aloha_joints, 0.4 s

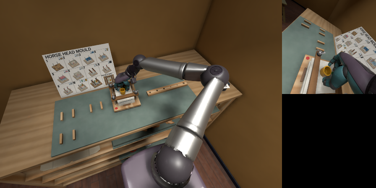R joints 52 73 80 95 -50 49 -39, 558 67 120, -1 0 -100, 37 93 0, 27, tips 15 18 124, 15 76 125, 7 44 73, -10 40 62, -21 39 58. Torso joints 712. Base. Camera 14 128 751, 59 -20 -78, -32 -95 0
[0.907, 1.266, 1.404, 1.651, -0.870, 0.852, -0.686, 0.28, 0.015, 0.018, 0.124, 0.015, 0.076, 0.125, 0.007, 0.044, 0.073, -0.010, 0.040, 0.062, -0.021, 0.039, 0.058, 0.712, 0.000, 0.000, 0.000]

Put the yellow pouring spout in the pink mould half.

[1.056, 1.207, 1.540, 1.640, -0.781, 1.016, -0.760, 0.29, 0.015, 0.017, 0.124, 0.015, 0.076, 0.125, 0.007, 0.043, 0.074, -0.010, 0.040, 0.065, -0.021, 0.039, 0.059, 0.712, 0.000, 0.000, 0.000]
